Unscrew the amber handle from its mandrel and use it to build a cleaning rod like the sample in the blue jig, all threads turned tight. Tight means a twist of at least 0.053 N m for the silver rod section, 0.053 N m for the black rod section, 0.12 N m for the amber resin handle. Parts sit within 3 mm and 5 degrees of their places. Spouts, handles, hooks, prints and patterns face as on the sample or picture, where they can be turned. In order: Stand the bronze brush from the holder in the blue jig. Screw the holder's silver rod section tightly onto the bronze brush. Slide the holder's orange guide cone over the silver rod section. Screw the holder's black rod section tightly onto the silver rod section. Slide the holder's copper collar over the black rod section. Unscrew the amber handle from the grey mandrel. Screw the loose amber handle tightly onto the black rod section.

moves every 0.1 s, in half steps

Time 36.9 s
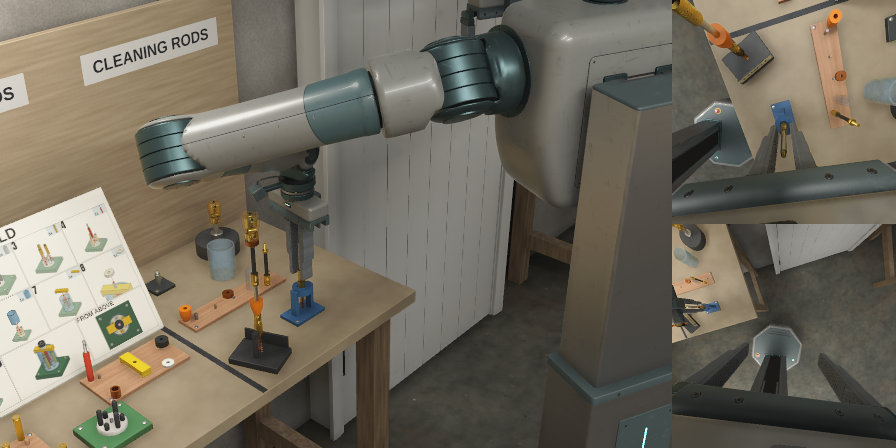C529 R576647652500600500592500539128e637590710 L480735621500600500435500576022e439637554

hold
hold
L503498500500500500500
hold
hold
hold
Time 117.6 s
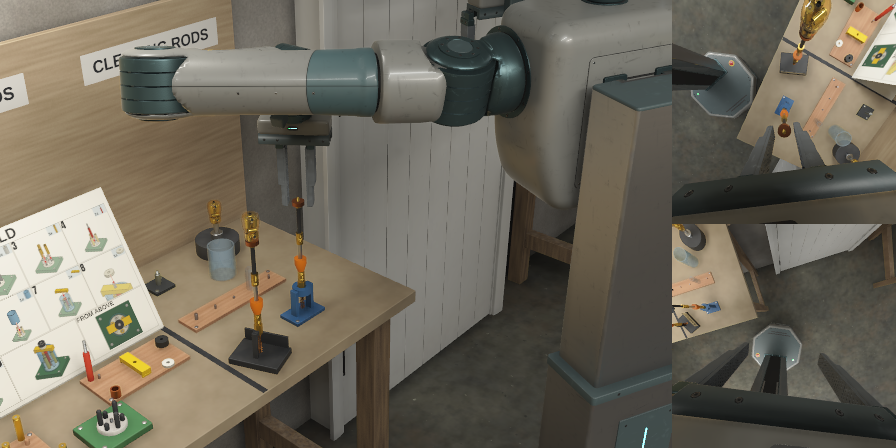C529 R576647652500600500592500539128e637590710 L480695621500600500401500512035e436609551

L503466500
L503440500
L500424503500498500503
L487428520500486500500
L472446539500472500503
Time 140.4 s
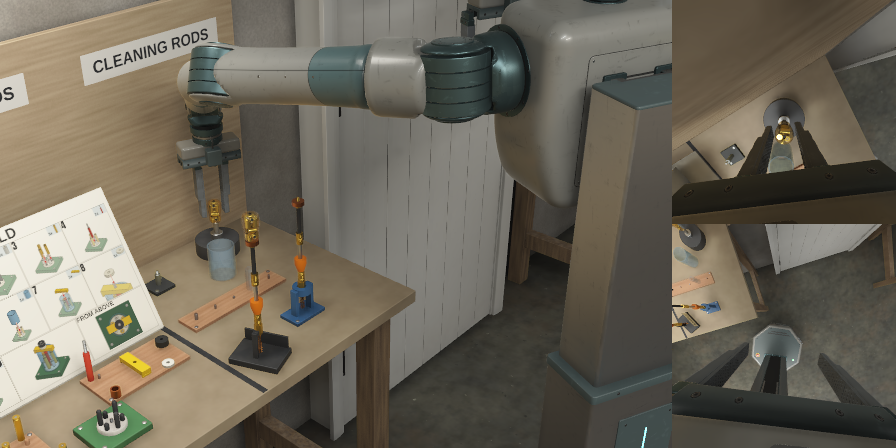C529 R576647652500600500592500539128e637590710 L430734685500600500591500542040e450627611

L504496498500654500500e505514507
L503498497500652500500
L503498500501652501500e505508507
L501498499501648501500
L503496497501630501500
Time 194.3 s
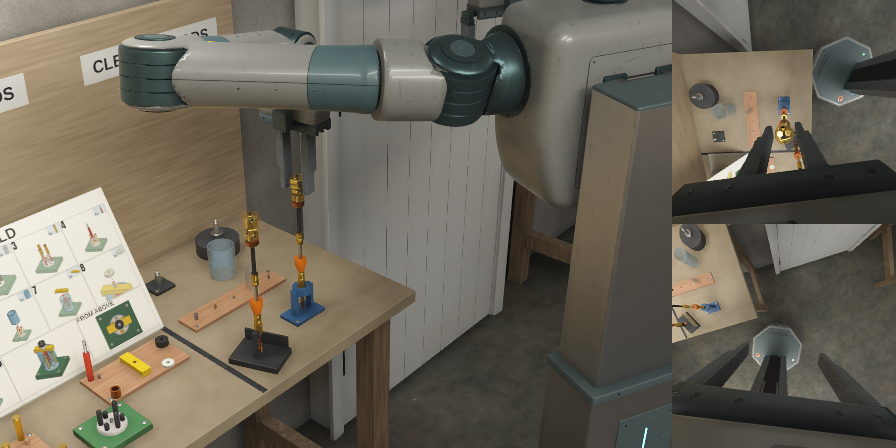C529 R576647652500600500592500539128e637590710 L480688621500600500587500450040e437605550

L504498498500346500500
L504498498500346500500
L504498498500348500500
L503498500500348500500e500500506
L503498500500348500500
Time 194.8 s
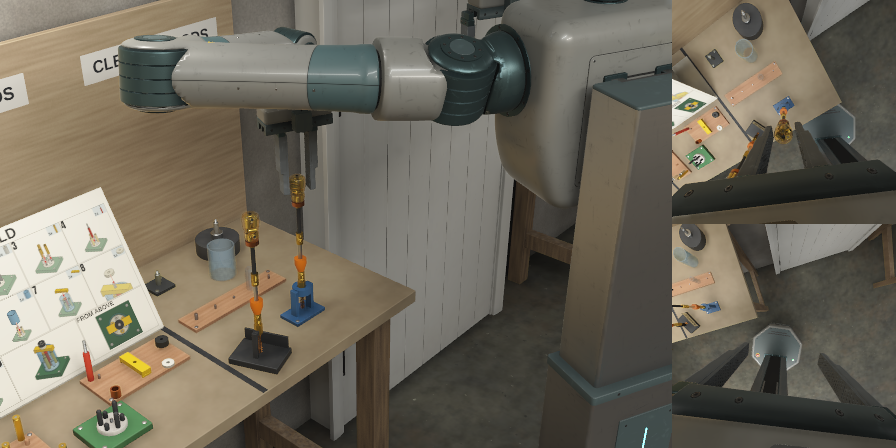C529 R576647652500600500592500539128e637590710 L480688621500600500587500550040e437605550

L503498500500348500500
L501498499500346500500e500498503
L503498497500346500500
L503496497500350500500
L504498498500370500500
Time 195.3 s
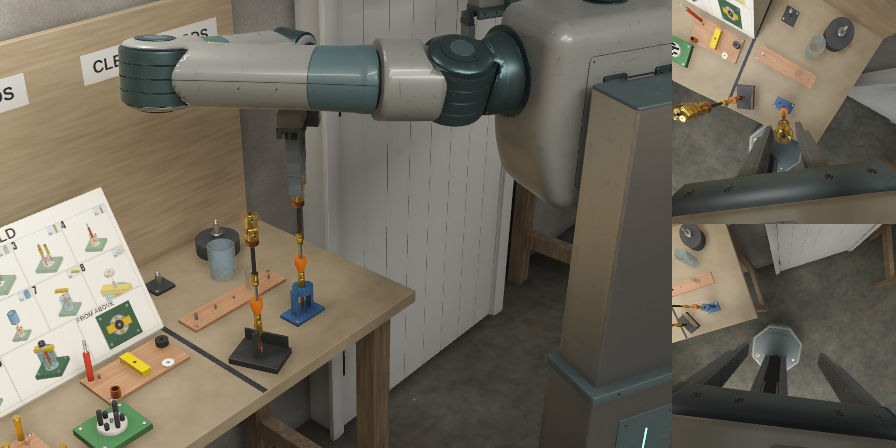C529 R576647652500600500592500539128e637590710 L480688621500600500502500600040e437605550

L503498500500398500500
L503498500500434500500
hold
hold
L504498498500496500487
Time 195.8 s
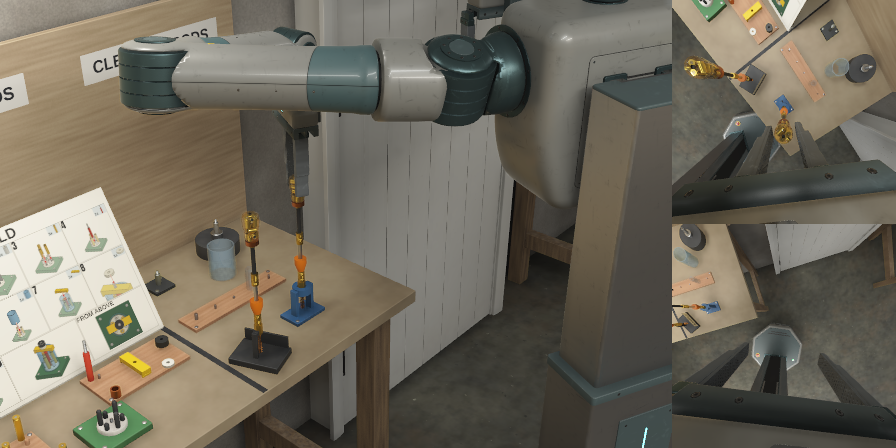C529 R576647652500600500592500539128e637590710 L480688621500600500465500594040e437606550

hold
hold
hold
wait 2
L501498499500526500500e500494503
L501498499500556500500
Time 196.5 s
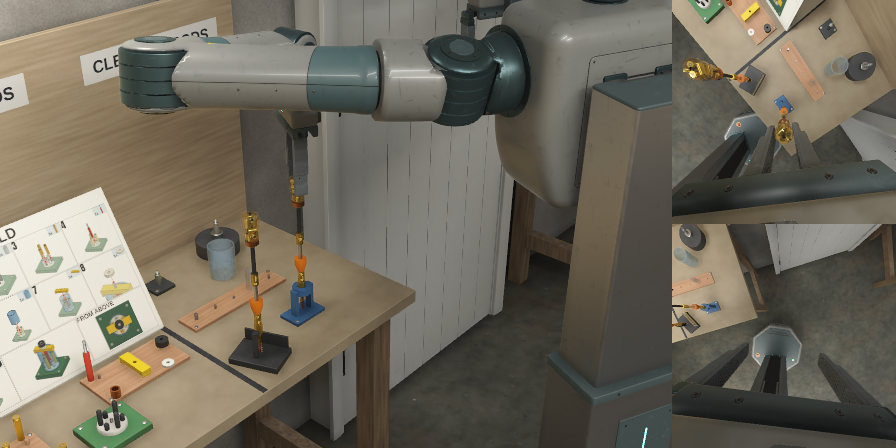C529 R576647652500600500592500539128e637590710 L480688621500600500471500596030e436606550

L501498499500594500500
L503498500500622500500
L503498500500640500500e499496504
L503498500501648501500
L504498498501652501500
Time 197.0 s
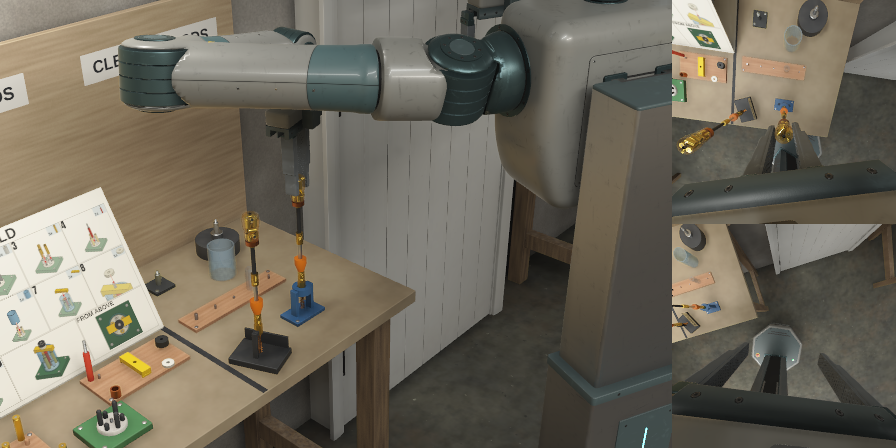C529 R576647652500600500592500539128e637590710 L480688621500600500553500585030e437605551

L504498498500652500500e499496501
L504498498500652500500
L503498500500652500500
L503498500500654500500e500496506
L503498500500654500500
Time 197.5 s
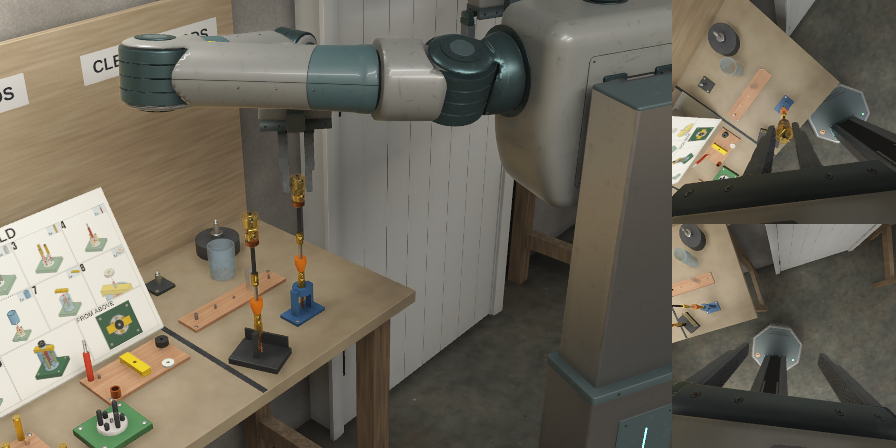C529 R576647652500600500592500539128e637590710 L480688621500600500600500497030e437605551

L503498500500654500500
L504498498500652500500e499496499
L503498497500652500500
L503498497500652500500
L503498500500654500500e499496501
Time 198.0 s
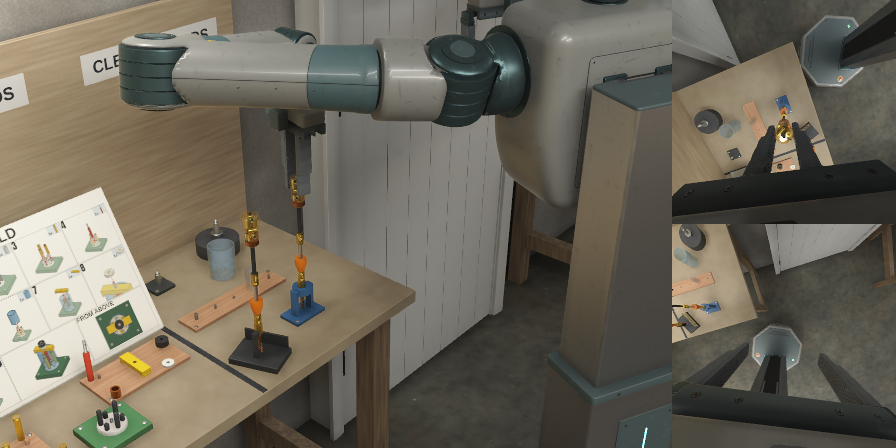C529 R576647652500600500592500539128e637590710 L480688621500600500548500412030e437605551

L503498500500654500500
L503498500500654500500
L503498500500652500500
L503498500500652500500e499496501
L504498498500652500500
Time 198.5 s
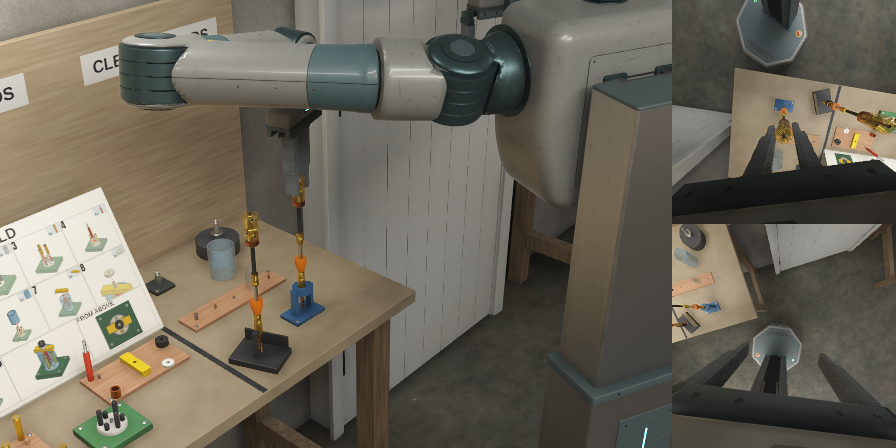C529 R576647652500600500592500539128e637590710 L480688622500600500449500414030e437604551

L504498498500654500500
L504498498500654500500e499496499
L501498499500654500500
L501498499501648499500
L504498498500630500500
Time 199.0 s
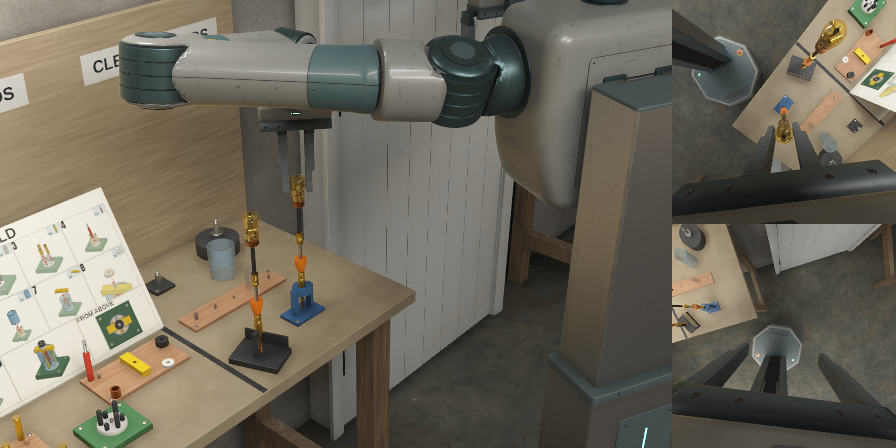C529 R576647652500600500592500539128e637590710 L480688621500600500400500499031e437604551

L504498498500604500500e499496501
L504498498500570500500
hold
hold
hold
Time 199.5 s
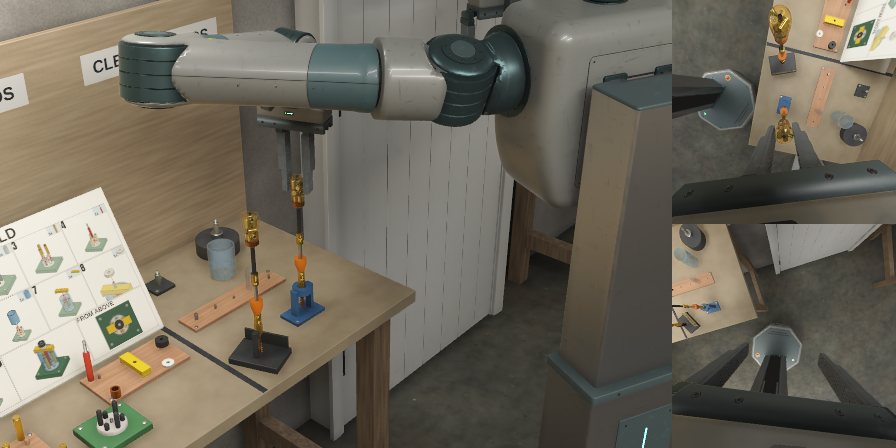C529 R576647652500600500592500539128e637590710 L480688621500600500407500536030e437604551

hold
hold
L504496498500490500500
L504496498500480500500
L503496500500480500500
hold
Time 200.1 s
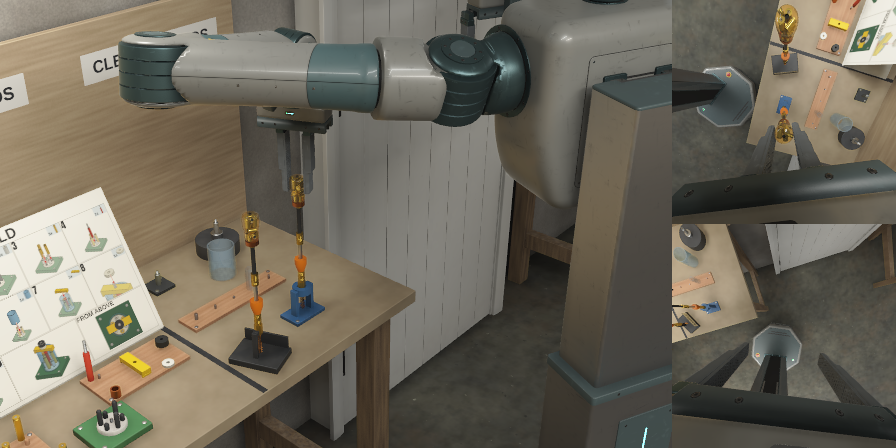C529 R576647652500600500592500539128e637590710 L480688621500600500404500529030e437604551

hold
hold
hold
L503498497500500500520
hold
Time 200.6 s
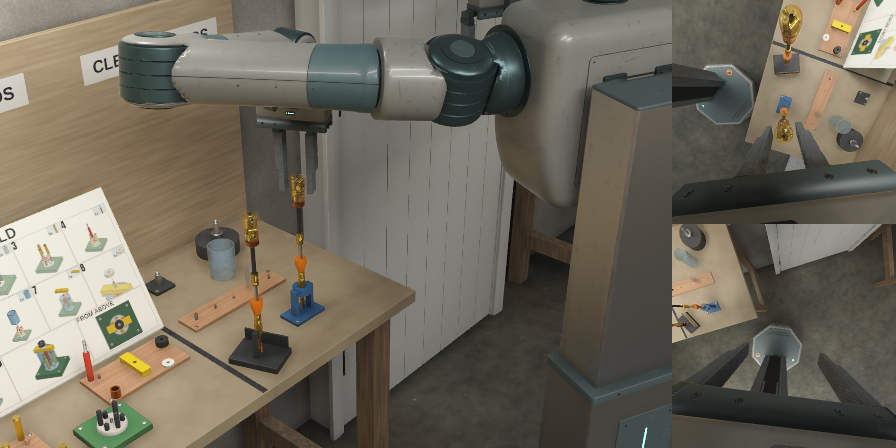C529 R576647652500600500592500539128e637590710 L480688622500600500404500527050e437604551

hold
hold
L503496500
L503482500
L503464500
L504434498
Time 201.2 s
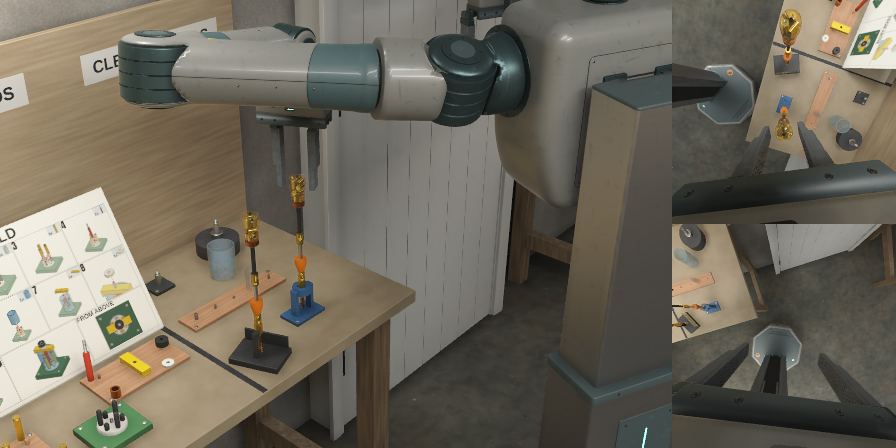C529 R576647652500600500592500539128e637590710 L480686622500600500404500527050e437603550

L504410498
L504398498e505464494
L504404498
L504426498
L503448497
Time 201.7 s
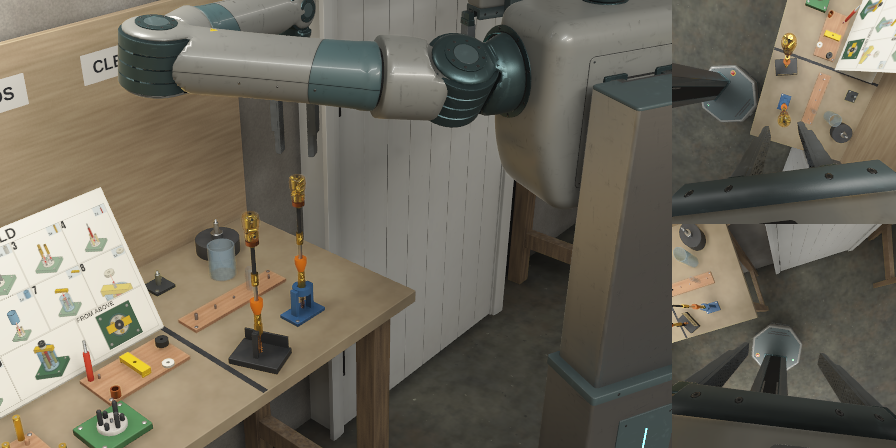C529 R576647652500600500592500539128e637590710 L480669621500600500404500527050e438598548

L501470499
L501484499
hold
hold
hold
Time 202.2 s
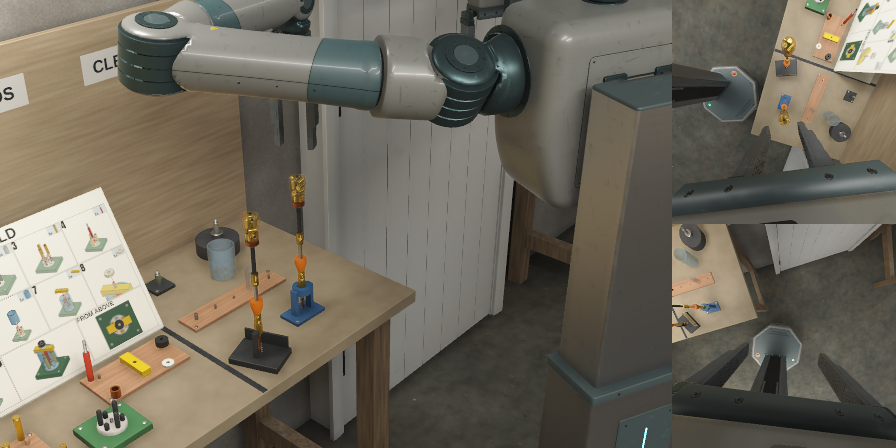C529 R576647652500600500592500539128e637590710 L480666621500600500404500527050e438597548

hold
hold
hold
hold
hold
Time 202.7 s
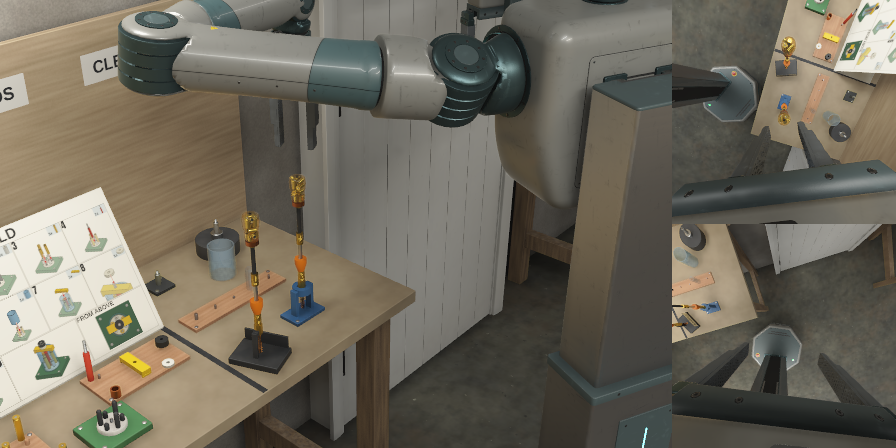C529 R576647652500600500592500539128e637590710 L480666621500600500404500527050e438597548

done
